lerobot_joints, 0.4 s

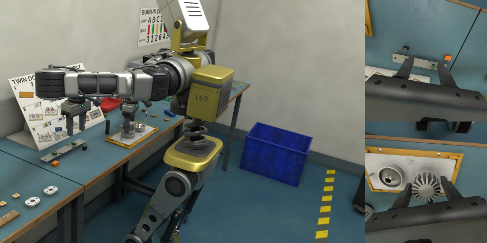R joints 78 33 -104 122 -111 78 -103, 311 -88 60, 0 0 -100, -27 96 0, 67. L joints 91 50 -104 118 -96 78 -113, 380 186 122, 1 0 -100, 2 100 0, 54. Torso joints 441. Base. Camera -421 1150 713, 33 -86 -38, -90 -41 13
{"right_j1.pos": 77.6, "right_j2.pos": 33.3, "right_j3.pos": -104.2, "right_j4.pos": 122.1, "right_j5.pos": -110.6, "right_j6.pos": 78.2, "right_j7.pos": -103.3, "right_grip.pos": 61, "left_j1.pos": 90.9, "left_j2.pos": 50.4, "left_j3.pos": -104.2, "left_j4.pos": 117.8, "left_j5.pos": -96.2, "left_j6.pos": 77.6, "left_j7.pos": -113.3, "left_grip.pos": 49, "t1.pos": 441.1, "forward.pos": 0.0, "left.pos": 0.0, "turn_left.pos": 0.0}

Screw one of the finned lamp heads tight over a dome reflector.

{"right_j1.pos": 80.8, "right_j2.pos": 32.8, "right_j3.pos": -107.5, "right_j4.pos": 122.2, "right_j5.pos": -109.2, "right_j6.pos": 75.2, "right_j7.pos": -137.0, "right_grip.pos": 24, "left_j1.pos": 91.0, "left_j2.pos": 50.5, "left_j3.pos": -104.2, "left_j4.pos": 117.8, "left_j5.pos": -96.2, "left_j6.pos": 77.6, "left_j7.pos": -113.3, "left_grip.pos": 49, "t1.pos": 441.0, "forward.pos": -0.1, "left.pos": 0.1, "turn_left.pos": 0.0}
